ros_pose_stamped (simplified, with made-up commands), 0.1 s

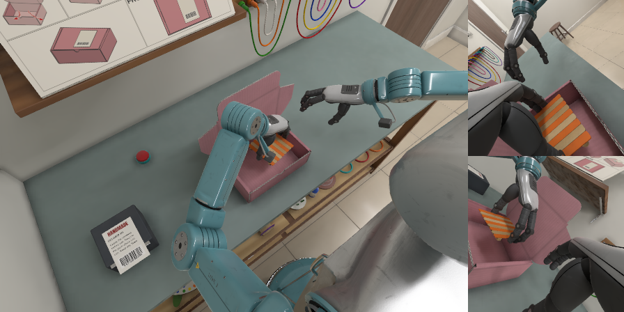R 458 -215 925, 28 20 -94, 77 54 34, 80, tips 15 0 124, 21 94 126, 4 94 125. L 463 -48 905, 0 -2 -100, -16 99 -2, 86, tips 15 6 124, 21 -95 125, 4 -96 125. Base. Camera 175 276 1547, 43 -29 -86, -58 -81 -2
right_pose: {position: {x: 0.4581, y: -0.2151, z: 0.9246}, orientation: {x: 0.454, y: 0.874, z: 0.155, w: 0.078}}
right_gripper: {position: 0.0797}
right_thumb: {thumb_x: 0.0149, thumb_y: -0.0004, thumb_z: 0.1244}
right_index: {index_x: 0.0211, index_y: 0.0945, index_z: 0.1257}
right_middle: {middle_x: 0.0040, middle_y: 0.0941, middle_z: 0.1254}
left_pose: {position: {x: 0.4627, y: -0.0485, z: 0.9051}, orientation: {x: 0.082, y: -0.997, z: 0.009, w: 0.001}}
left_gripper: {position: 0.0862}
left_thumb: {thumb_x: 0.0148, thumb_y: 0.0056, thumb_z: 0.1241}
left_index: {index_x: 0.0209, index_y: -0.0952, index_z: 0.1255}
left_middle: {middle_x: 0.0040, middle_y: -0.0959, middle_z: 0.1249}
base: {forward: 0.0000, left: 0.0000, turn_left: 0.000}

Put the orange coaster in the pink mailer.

right_pose: {position: {x: 0.4579, y: -0.2150, z: 0.9246}, orientation: {x: 0.454, y: 0.874, z: 0.155, w: 0.078}}
right_gripper: {position: 0.0796}
right_thumb: {thumb_x: 0.0150, thumb_y: -0.0004, thumb_z: 0.1244}
right_middle: {middle_x: 0.0041, middle_y: 0.0941, middle_z: 0.1254}
left_pose: {position: {x: 0.4627, y: -0.0542, z: 0.9051}, orientation: {x: 0.075, y: -0.997, z: 0.013, w: -0.001}}
left_gripper: {position: 0.0712}
left_thumb: {thumb_x: 0.0151, thumb_y: -0.0097, thumb_z: 0.1259}
left_index: {index_x: 0.0213, index_y: -0.0863, index_z: 0.1266}
left_middle: {middle_x: 0.0040, middle_y: -0.0913, middle_z: 0.1250}
base: {forward: -0.0001, left: 0.0000, turn_left: 0.000}
